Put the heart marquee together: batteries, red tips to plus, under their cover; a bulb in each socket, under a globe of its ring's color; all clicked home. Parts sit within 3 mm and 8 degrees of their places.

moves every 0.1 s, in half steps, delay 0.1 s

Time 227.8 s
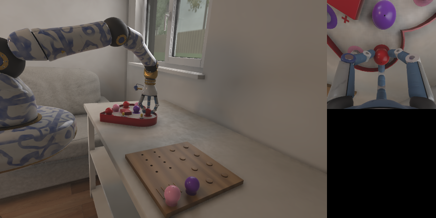C516 R487574489500600500583500555033t500475646i522512646m480512646e456482419

R499526498t500527486i468480478m531482479
R499530498
R499534498i468481478m531482479
Ri468481479
hold
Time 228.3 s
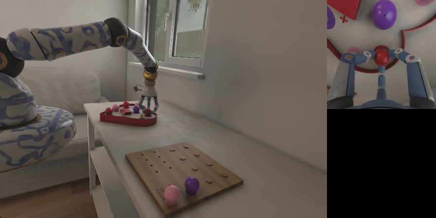C516 R487575489500600501583499555031t500476645i521513645m481512644e456483419

hold
R500514500t500521491i473484485m525484485
R501500502t500518493i477486488m521486489
R501496502t500515494i479487490m519488490
R500496500t500514495i482489492m517490492
R500496500t500513495i483490493m516491493
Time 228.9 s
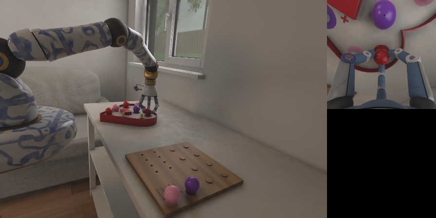C516 R487574489500600500583500555033t500475646i522513646m480512645e456482419

Rt500508497i489494496m510495496
Ri490494496m509495496
Rt500509497i489493495m511494495
Rt500507498i491495497m508495497
R500500500t500503499i497498499m503498499
Rt500500499i500501500m500501500
Rt500499500i501501500m499501500
R500494500t500498500i502501500m499501500
R500480500t500498500i502501500m498501500
R501466494t500494500i505503500m494503500
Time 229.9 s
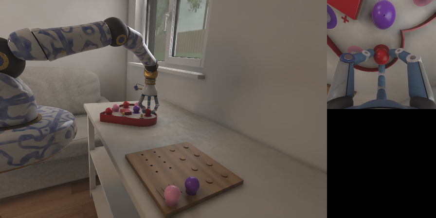C516 R487573489500600500583500555038t500472646i524514647m478513646e456482419

R507458472500502500500t500492500i507504500m491505500
R515458449500504500500i507504500e513456453
R522472422498506501500t500496500m495503500e520454436
R528486403498508501500
R530494396500510500500m498501500
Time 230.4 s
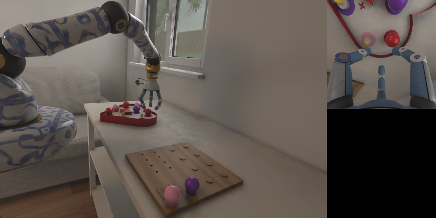C516 R490564476500600500585500552056t500464646i532518647m469518646e458472409

R530498393500510500500
R532500395498508501500
R532502395498508501500
R532500395498508501500e505476432
R529500394498508501500e503480430
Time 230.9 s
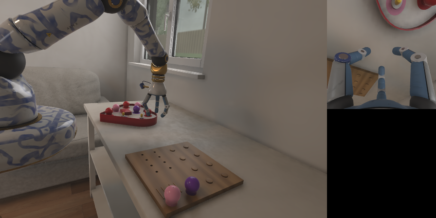C516 R499564447500600501589499545058t500463646i532519647m468519646e459460390

R530500393498510501500
R532500395500510500500
R530500396500508500500
R530500396498508501500
R532498395498510501500
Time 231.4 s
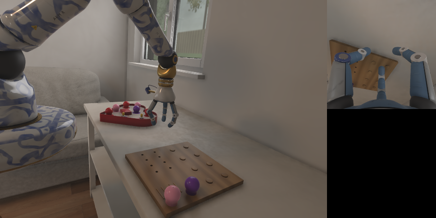C516 R506564418500600501593500537058t500463646i532519647m468519646e459455372

R532500395497510500500e494498442
R530500396499508498500
R530500396500508500500
R530500396500508500500
R532500395498510501500
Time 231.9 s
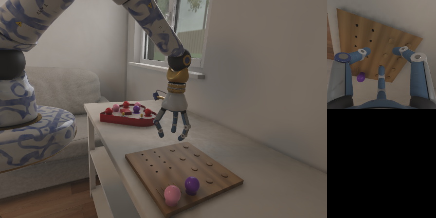C516 R515564389500600501596500529058t500463646i532519647m468519646e457454356

R532500395498510501500
R532500395499508498500e496514451
R532500395499508498500e498518450
R528502397500510500500
R526510411500508500500
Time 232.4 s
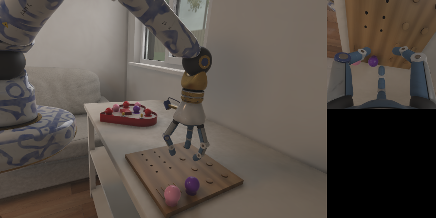C516 R523564357500600501598500520058t500463646i532519647m468519646e456459341

R521516430499508498500
R512520456
R506522478
R502518493500502500500
R500510500
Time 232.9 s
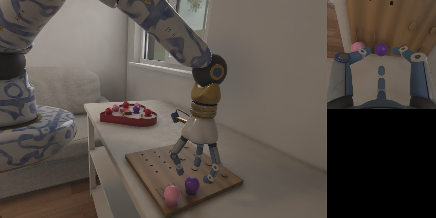C516 R526569346500600500599500517058t500463646i532519647m468519646e457463336

R500504500
hold
hold
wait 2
R498516501t500504500i496497500m504498500
R498532501
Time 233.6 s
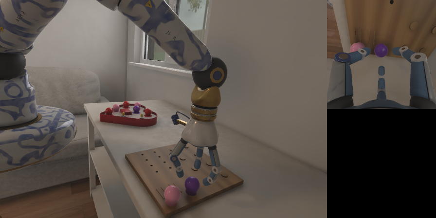C516 R526570346500600500599500516058t500463646i532519647m468519646e458464336

R498534501t500504500i496497500m504498500
R498526501t500504500i496498500m504498500
R500518500t500504500i496498500m504498500
R500512500t500504500i496498500m504498500
Rt500504500i496498500m504498500
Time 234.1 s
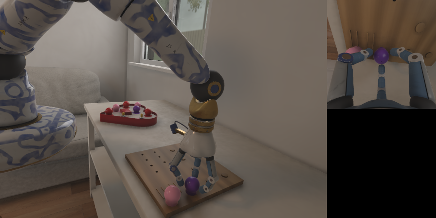C516 R526577346500600500599500516045t500470646i526515647m473516646e460468336

Rt500504500i496498500m504497500
Rt500504500i496498500
Rt500504500i496497500m504497500
Rt500502499i497498499m502498499
Rt500506498i492495497m508496497
